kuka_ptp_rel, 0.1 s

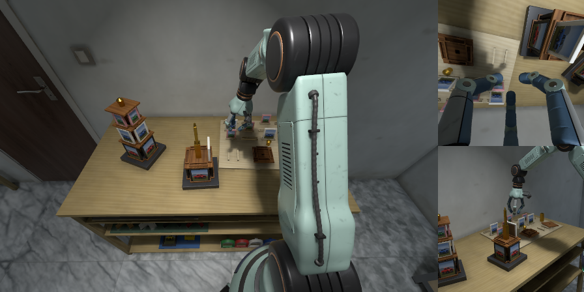R joints 29 29 92 15 54 -73, 493 -225 242, 11 13 -99, 80 58 17, 32, tips 0 -24 146, 21 12 146, -20 12 146. Torso joints 312. Base. Head -34 47. Camera 35 165 764, 56 -38 -74, -56 -83 0

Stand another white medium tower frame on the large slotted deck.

PTP_REL {A1 1.28, A2 1.50, A3 -1.56, A4 -1.31, A5 -0.95, A6 7.26}
GRIP(31.8)
